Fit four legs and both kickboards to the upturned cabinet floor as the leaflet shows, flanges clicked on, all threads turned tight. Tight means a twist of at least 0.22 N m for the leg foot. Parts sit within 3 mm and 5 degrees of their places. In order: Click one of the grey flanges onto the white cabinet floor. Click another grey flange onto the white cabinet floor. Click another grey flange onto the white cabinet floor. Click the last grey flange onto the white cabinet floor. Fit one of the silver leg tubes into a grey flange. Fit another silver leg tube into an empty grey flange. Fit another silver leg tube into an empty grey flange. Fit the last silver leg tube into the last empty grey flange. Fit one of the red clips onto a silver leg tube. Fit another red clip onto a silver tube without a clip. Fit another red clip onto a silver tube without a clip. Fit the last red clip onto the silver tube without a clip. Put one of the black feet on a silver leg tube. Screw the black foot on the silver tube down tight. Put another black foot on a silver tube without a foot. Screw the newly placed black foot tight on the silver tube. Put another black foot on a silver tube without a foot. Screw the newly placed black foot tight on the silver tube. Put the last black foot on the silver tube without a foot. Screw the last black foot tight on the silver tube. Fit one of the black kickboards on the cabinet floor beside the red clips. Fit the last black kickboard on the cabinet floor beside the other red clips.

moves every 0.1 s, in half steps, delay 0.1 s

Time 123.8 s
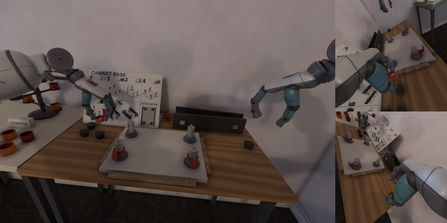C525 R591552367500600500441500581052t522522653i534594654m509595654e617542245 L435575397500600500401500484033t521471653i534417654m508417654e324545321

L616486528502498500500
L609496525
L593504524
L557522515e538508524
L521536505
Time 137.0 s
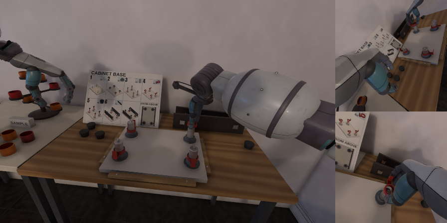C525 R534577398495600507533495594050t523523653i534601655m509586652e598535276 L400552380500600501431501428052t521478653i534406655m509406655e300529288

R498500498505514491500
hold
hold
hold
hold
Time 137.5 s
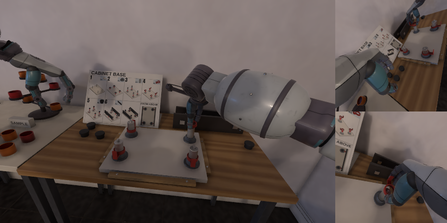C525 R534577398501599511541490591050t523523653i534601655m509586652e597534278 L400552380500600501431501428052t521478653i534406655m509406655e300530288

R500502500498498500500
R500508502497496505500
R503510504497496507500
R502512502
R500512500
R500512498
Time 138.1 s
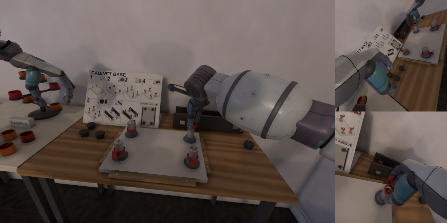C525 R534579399498600509539493592050t523523653i534601655m509586652e597535278 L400552380500600501431501428052t521478653i534406655m509406655e300530288

R500512500
R500498500
hold
hold
hold
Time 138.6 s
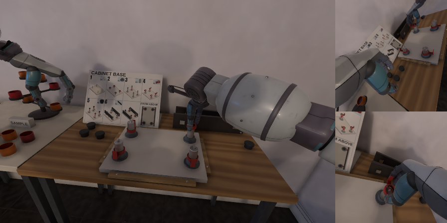C525 R533579398498600509539493592050t523523653i534601655m509586652e597536278 L400552380500600501431501428052t521478653i534406655m509406655e300530288

hold
hold
R500502500
R500504500
R500506500t502521496i498480498
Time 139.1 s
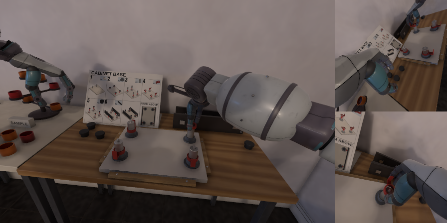C525 R533579398498600509539493592050t523523653i534601655m509586652e597536278 L400552380500600501431501428052t521478653i534406655m509406655e300530288

R500508502
R500510502
R500510500
R502508500
hold
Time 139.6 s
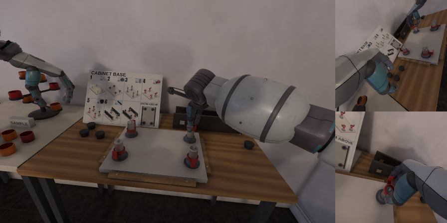C525 R533581398498600509539493592050t522523653i534601655m509586652e597537278 L400552380500600501431501428052t521478653i534406655m509406655e300530288

hold
hold
R500516500
R500532500
R500544500
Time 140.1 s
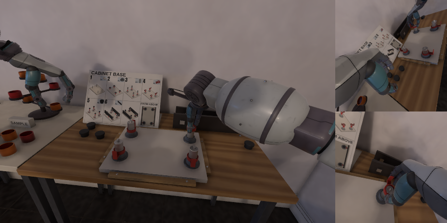C525 R533583398498600509539493592050t522523653i534601655m509586652e597537277 L400552380500600501431501428052t521478653i534406655m509406655e300530288

R500542502e498518500
R500536500e500508500
R500526500500500500500e500508500
R502514500
hold
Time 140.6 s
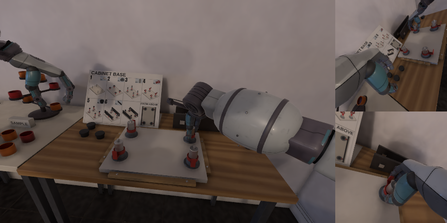C525 R533591398498600509539493592050t522523653i534601655m509586652e597541277 L400552380500600501431501428052t521478653i534406655m509406655e300530288

hold
R500504500
R500502500t502516497i498485498
R500502500t501505499i499495499
Rt500499500i500501500
Rm500501500
Rt500499500m500502500
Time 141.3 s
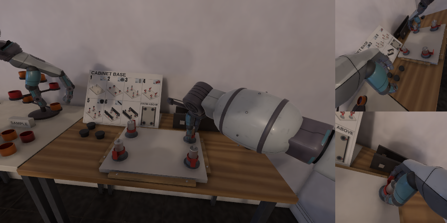C525 R533591398498600508539493592052t522522653i534602655m509586652e597541277 L400552380500600501431501428052t521478653i534406655m509406655e300530288

Ri500501500
Rt500497500i500502500m500504500
Rt500492500i500507500m500510501
Rt500491500m500513502
Rt500495500i499503499m500511502
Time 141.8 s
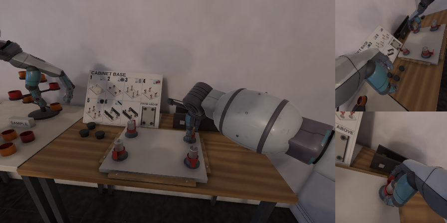C525 R534591398498600509539493592065t522516653i534608655m509594652e597542277 L400552380500600501431501428052t521478653i534406655m509406655e300530288

Ri499499499
Ri500498500
Ri500498500
Ri500497500
Ri500497500
Ri500497500
R500486500m500501500
R500464500i500498500
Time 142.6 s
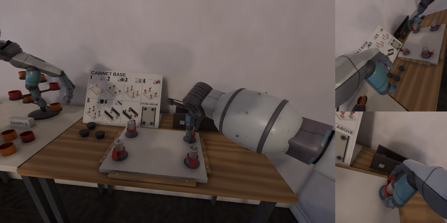C525 R533591398498600509539493592071t522513653i534605654m509602654e597542277 L400552380500600501431501428052t521478653i534406655m509406655e300530288

R512440500500496500500
R532426499498490500500e516460483
R564436496498482500500t500504500i500497500m500497500e531464465
R594462495496472501500t500506500i500495500m500496500e544482444
R618494493496466499500i500495500m500496500e547502438
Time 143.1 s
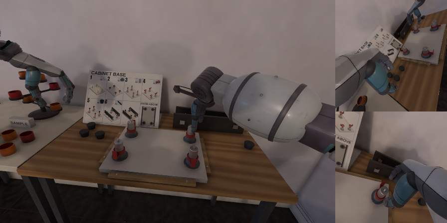C525 R539578398498600508533493594069t522513653i534602654m509603654e600535274 L400552380500600501431501428052t521478653i534406655m509406655e300530288

R627506494496464499500t499504500i500495500m500496500e544508436
R624516492496462499500t499504500i500495500m500496500e537512443
R622518492498462500500m500496500e529516455
R623518494498464500500t500501500i500499500m500500501e521518464
R623522494498464498500t501509499i500496499m500496499e514520473
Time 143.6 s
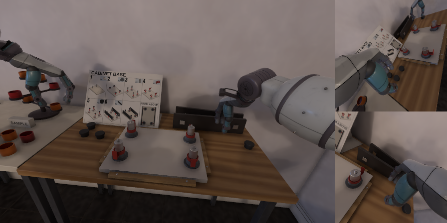C525 R569579396498600503502497600054t521521653i534594654m509596654e610536260 L400552380500600501431501428052t521478653i534406655m509406655e300530288

R618528493497466496500t500501500i500499500m500498500e508520485
R608528493497468496500t501507500i500496500m500496500e501520496
R588524494498474498500t500497501i500501501m500500501e497518505
R564524496500480498500e497514505
R538518498500488498500
